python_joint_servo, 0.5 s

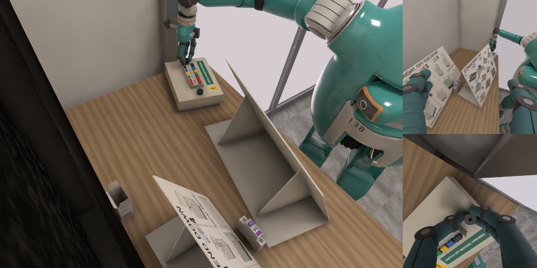R joints -40 53 60 108 75 -101 145, 97 -643 76, 1 0 -100, -98 -20 -1, 11, tips 0 -17 145, 12 6 145, -12 16 147. L joints 69 49 -4 93 -60 92 -123, 452 116 413, -9 -91 -40, -100 10 0, 126, tips 0 75 145, 12 -74 147, -12 -74 147. Torso joints 469. Base. Camera 818 -150 739, -55 -30 -78, -55 83 7
right.servo_j([-0.698, 0.927, 1.042, 1.884, 1.314, -1.764, 2.530])
right.gripper.move(0.011)
right.move_thumb(0.000, -0.017, 0.145)
right.move_index(0.012, 0.006, 0.145)
right.move_middle(-0.012, 0.016, 0.147)
left.servo_j([1.207, 0.855, -0.070, 1.624, -1.050, 1.598, -2.149])
left.gripper.move(0.126)
left.move_thumb(0.000, 0.075, 0.145)
left.move_index(0.012, -0.074, 0.147)
left.move_middle(-0.012, -0.074, 0.147)
torso.move(0.469)
base.move(0.000, 0.000, 0.000)

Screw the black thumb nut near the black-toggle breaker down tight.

right.servo_j([-0.699, 0.926, 1.043, 1.886, 1.314, -1.764, 2.531])
right.gripper.move(0.025)
right.move_thumb(0.000, -0.021, 0.145)
right.move_index(0.012, 0.024, 0.146)
right.move_middle(-0.012, 0.020, 0.147)
